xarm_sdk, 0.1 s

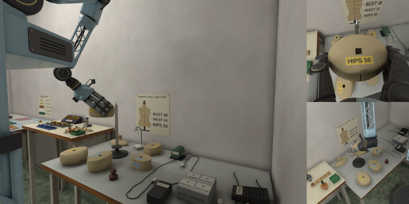R 600 59 318, 57 -40 -71, -57 -82 1, 152, tips 0 -96 174, 30 88 179, 0 96 176, -30 90 178. Camera -273 -475 415, 97 23 -6, 23 -97 0
arm.set_servo_cartesian([600.3, 59.5, 317.8, 179.5, -44.6, -34.5])
arm.set_gripper_position(850)
arm.move_thumb(0.0, -96.0, 174.1)
arm.move_index(30.3, 88.0, 178.9)
arm.move_middle(0.0, 95.5, 175.8)
arm.move_ring(-30.3, 89.8, 178.4)

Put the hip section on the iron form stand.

arm.set_servo_cartesian([600.4, 59.0, 348.9, 180.0, -44.9, -35.3])
arm.move_thumb(0.0, -69.2, 183.3)
arm.move_index(30.3, 78.6, 182.1)
arm.move_middle(0.0, 75.2, 182.5)
arm.move_ring(-30.3, 75.5, 183.6)
